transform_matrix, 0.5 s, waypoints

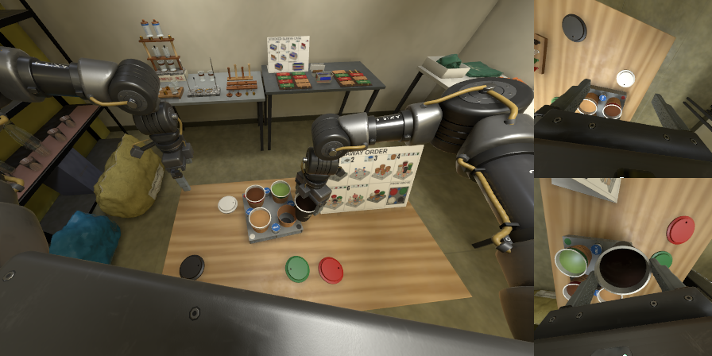R 457 -80 222, 0 0 -100, -76 -66 1, 89. L 450 330 312, 0 0 -100, 93 36 0, 108. Base. Camera 124 12 772, 60 9 -80, 15 -99 0
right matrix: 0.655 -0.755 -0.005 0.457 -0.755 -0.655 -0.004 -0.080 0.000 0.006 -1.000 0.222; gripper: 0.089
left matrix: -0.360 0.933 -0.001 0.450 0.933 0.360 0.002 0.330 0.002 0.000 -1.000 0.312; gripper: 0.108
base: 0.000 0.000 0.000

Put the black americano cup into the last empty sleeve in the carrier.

right matrix: 0.422 -0.906 -0.002 0.461 -0.906 -0.422 -0.003 -0.022 0.002 0.003 -1.000 0.223; gripper: 0.079
